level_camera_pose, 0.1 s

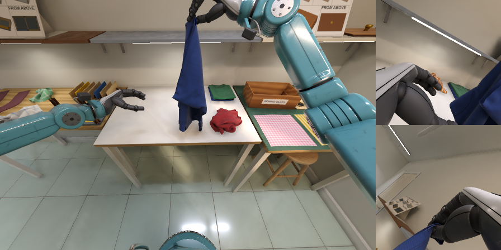R 13 47 488, -75 53 39, -47 -85 24, 0, tips 12 42 125, 21 49 125, 2 51 126. L -187 295 416, 92 33 18, 18 5 -98, 62, tips 15 -8 124, 21 -85 125, 4 -85 126. Base. Head -1 46. Camera 1339, 0 72 70, 100 0 0
R503512372425553539453415524000t500500500i500500500m500500500 L453574354592533518518505402062t500500500i500500500m500500500 B500500500 E500500

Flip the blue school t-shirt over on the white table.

R503512372422553533451415521000t506533484i497480489m503489493 L456572356592538509509503400063t501500500
